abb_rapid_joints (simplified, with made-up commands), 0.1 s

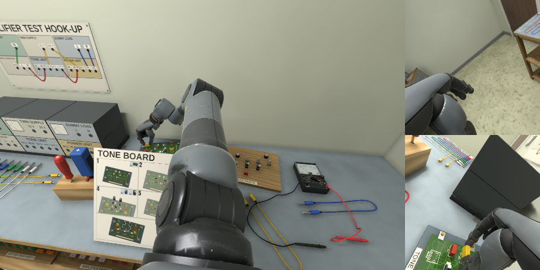R joints 31 101 -91 58 15 37 91, 418 -746 66, 2 0 -100, 100 -9 2, 4, tips 17 32 123, 25 60 125, 6 45 63, -14 43 56. L joints 55 74 -22 121 72 -96 51, 556 242 384, 0 0 -100, -100 0 0, 96, tips 17 13 122, 29 -106 123, 6 -107 125, -18 -107 121. Torso joints 686. Base. Head -83 35. Camera 61 -87 607, 10 -81 -58, -99 -12 0
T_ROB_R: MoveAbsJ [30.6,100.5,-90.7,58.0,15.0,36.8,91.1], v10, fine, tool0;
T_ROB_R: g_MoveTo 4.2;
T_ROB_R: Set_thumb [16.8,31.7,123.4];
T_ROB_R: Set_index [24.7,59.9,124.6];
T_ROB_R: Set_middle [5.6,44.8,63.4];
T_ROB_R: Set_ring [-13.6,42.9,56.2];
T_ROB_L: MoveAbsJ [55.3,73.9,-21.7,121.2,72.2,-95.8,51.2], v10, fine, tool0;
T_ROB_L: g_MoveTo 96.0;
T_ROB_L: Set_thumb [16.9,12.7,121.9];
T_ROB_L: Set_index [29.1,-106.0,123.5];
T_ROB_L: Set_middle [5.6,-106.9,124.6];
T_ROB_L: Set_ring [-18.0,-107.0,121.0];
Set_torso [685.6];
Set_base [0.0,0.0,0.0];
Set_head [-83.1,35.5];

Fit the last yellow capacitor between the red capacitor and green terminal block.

T_ROB_R: MoveAbsJ [30.7,97.3,-91.1,54.3,15.2,34.6,93.7], v150, fine, tool0;
T_ROB_R: g_MoveTo 0.0;
T_ROB_R: Set_thumb [19.8,43.9,120.2];
T_ROB_R: Set_index [23.8,47.4,120.0];
T_ROB_R: Set_middle [5.6,44.9,63.4];
T_ROB_R: Set_ring [-13.4,43.0,56.2];
T_ROB_L: MoveAbsJ [55.2,74.0,-21.6,121.2,72.3,-95.8,51.2], v10, fine, tool0;
Set_head [-82.9,35.5];
